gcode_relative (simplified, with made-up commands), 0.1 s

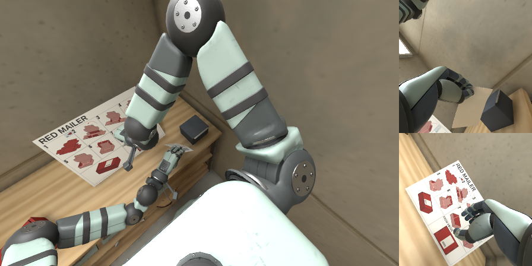R 467 10 1020, 22 8 -97, 91 35 23, 32, tips 13 20 104, 18 65 106, 3 64 105, -11 64 102. L 339 -137 947, 31 -76 -57, -22 53 -82, 0, tips 13 -35 103, 17 -45 105, 3 -46 104, -10 -44 102. Base. Head -39 59. Camera 107 -42 1516, 39 -32 -86, -63 -78 0

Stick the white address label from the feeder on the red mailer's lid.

T1 G91 G1 X0.3 Y0.3 Z-0.1 A0.0 B0.0 C0.0 S31.8
T2 G91 G1 X3.3 Y22.1 Z-0.6 A0.1 B0.1 C1.3 S0.0
T2 M100 (thumb) 0.0 1.2 0.8
